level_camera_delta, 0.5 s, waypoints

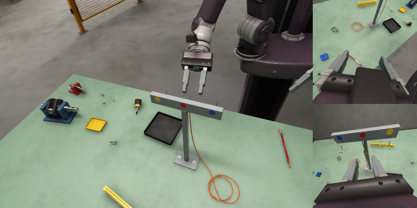R 59 446 472, -25 52 -82, -95 0 30, 40. L 427 525 464, -70 67 -24, -33 0 94, 94. Camera 752, -9 72 69, 99 13 0

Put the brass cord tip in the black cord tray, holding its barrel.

R485528459496500501482 L499500499
